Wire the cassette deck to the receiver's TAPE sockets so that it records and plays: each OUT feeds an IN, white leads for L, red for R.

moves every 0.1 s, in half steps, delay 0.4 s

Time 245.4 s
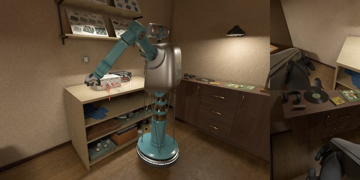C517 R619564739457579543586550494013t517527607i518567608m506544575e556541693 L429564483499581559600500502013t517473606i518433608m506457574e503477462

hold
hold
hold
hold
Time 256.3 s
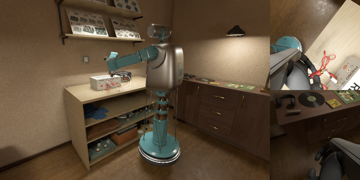C517 R630563740460579545586550490013t517527607i518567608m506544575e565541697 L436567610461563568472422556001t518465606i519444608m507455562e456530526

L540492546493532516500
L549492556493530514500
L555494561493528512500
L555494561495526512500
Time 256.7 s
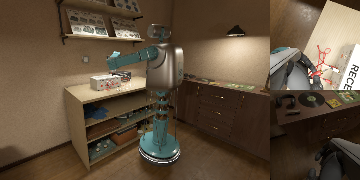C517 R630563740460579545586550490013t517527607i518567608m506544575e565541697 L439565616471562572493423564001t518465606i519444608m507455562e456529529

L557494561496524510500
L559494563496524510500
L559496563496524510500
L555496559496524510500
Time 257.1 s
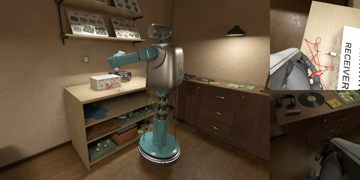C517 R630563740460579545586550490013t517527607i518567608m506544575e565541697 L452564629482564575518427566001t518465606i519444608m507455562e456527543

L544494548498520508500
L532496536498514506500
L519498519
L508498506500502502500
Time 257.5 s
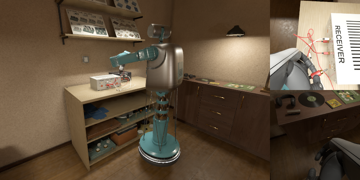C517 R630563740460579545586550490013t517527607i518567608m506544575e565541697 L463563641489565575533431564001t518465606i519444608m507455562e458526554

L500500500
hold
hold
hold
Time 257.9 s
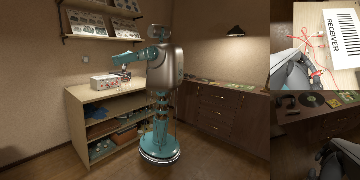C517 R630563740460579545586550490013t517527607i518567608m506544575e565541697 L469562647493566575541433563001t518465606i519444608m507455562e461525562

hold
B506500493
B518498477
B531495460
B541492448
B545491441
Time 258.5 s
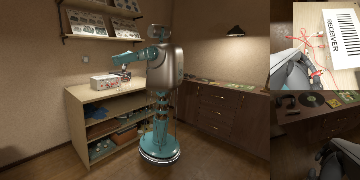C517 R630563740460579545586550490013t517527607i518567608m506544575e565541698 L469562648493566575541433562001t518465606i519444608m507455562e460525563

B545491441
B540492448
B530494461
B516497478
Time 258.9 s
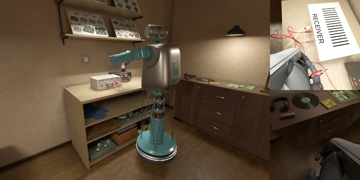C517 R640563741466579550584550478013t517527607i518567608m506544575e572541709 L468562671503566575549433556001t518465606i519444608m507455562e447525592

hold
hold
hold
hold
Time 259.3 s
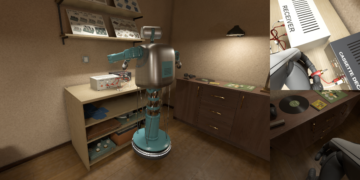C517 R652564742474580555580550466013t517527607i518567608m506544575e578541718 L471563697514566574557434549001t518465606i519444608m507455562e440525618

hold
hold
hold
hold
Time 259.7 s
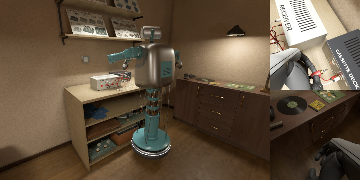C517 R652563741474579555580550466013t517527607i518567608m506544575e578541718 L472562696514566574557433548001t518465606i519444608m507455562e441525617

L500516502
L498534502
L496556504498502498500
L494570506
